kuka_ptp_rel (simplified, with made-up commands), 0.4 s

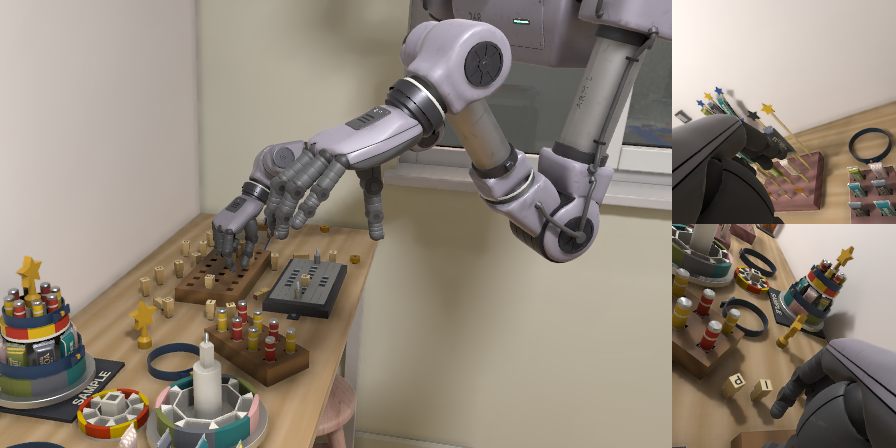R joints -11 23 94 45 -49 -34, 405 -353 95, 2 4 -100, 89 44 4, 10, tips 15 29 124, 22 64 125, 5 44 74, -11 40 66, -27 38 59. L joints 3 -5 138 -4 -94 -3, 439 260 394, 17 0 -99, -99 0 -17, 96, tips 15 12 123, 26 -105 124, 5 -106 125, -16 -106 122, -40 -102 103. Torso joints 749. Base. Camera 663 859 620, -34 -88 -33, -94 35 5

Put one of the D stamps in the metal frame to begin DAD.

R: PTP_REL {A1 17.35, A2 -7.48, A3 -17.88, A4 -9.18, A5 0.58, A6 3.19}
R: GRIP(9.6)
L: PTP_REL {A1 0.02, A2 0.07, A3 -0.01, A4 0.04, A5 -0.01, A6 0.04}
